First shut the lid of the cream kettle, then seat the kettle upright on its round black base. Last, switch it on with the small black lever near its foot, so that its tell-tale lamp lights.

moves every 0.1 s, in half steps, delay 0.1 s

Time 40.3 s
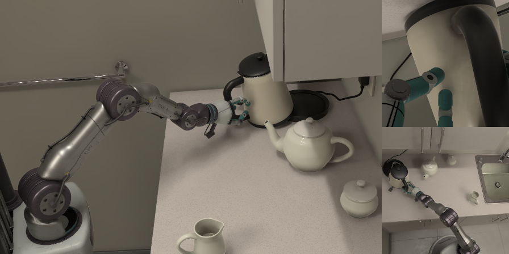C533 R524708583578532553480432570041t500492623i544526622m481511623e441657526

R522494451497508505500i496498498
R519494454497508505500i491495500
R518494460499508502500i488493502
R510496475i492495504
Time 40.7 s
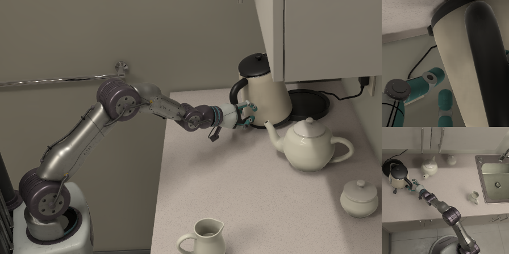C533 R528707574580535548486433573039t500492623i541524621m481511623e442655522

R505498486i493496504
R500498494i493496504
Ri497498503
Ri501500501
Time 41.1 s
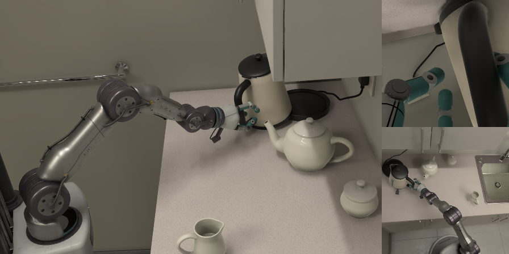C533 R529707573580535548487433573035t500492623i536521626m481511623e442655522

Ri506503498
Ri507504496
R499500498
Ri502501498
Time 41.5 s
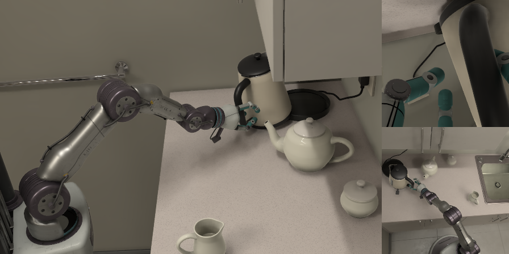C533 R529707573580535548487433573039t500492623i542524623m481511623e442655522

Ri499500500
hold
hold
R484496496501498498500t500479500i487493500m490506500
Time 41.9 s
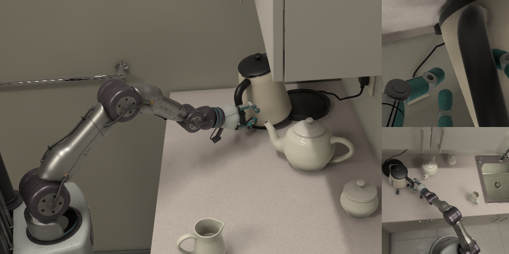C533 R529707573580535548487433573039t500492623i542524623m481511623e442655522

R469492494500496494500t500474500i491495500m486508500
R455490485501496487500t500476500m488507500
R450488476500496484500t500487500
R456490474497496480500t500494500i497498500
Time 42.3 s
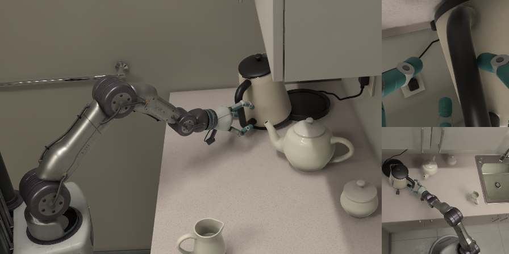C533 R521706571582529550479434572060t500465624i534519623m468518623e438651520

R468492482495494481500
R479494491491494482500i499500500
R485496498489494482500
R489498499489494482500
